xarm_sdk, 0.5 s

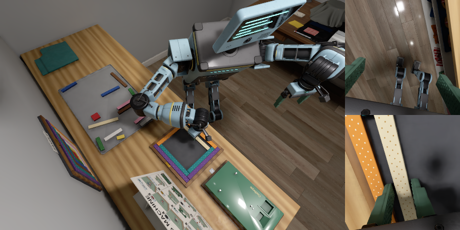R 450 -215 26, -1 3 -100, 53 -85 -3, 28. L 478 183 295, 0 0 -100, 0 -100 0, 110. Base. Camera 853 -454 948, -52 12 -85, 19 98 3
right.set_servo_cartesian([449.8, -214.8, 26.3, -178.5, -0.4, 31.7])
right.set_gripper_position(214)
left.set_servo_cartesian([478.5, 182.7, 294.9, 180.0, 0.0, 0.0])
left.set_gripper_position(850)
base.move(0.0, 0.0, 0.0)

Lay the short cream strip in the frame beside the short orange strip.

right.set_servo_cartesian([443.1, -202.8, 31.2, -167.5, 0.1, 31.6])
left.set_servo_cartesian([478.4, 182.4, 295.0, 180.0, 0.0, 0.0])
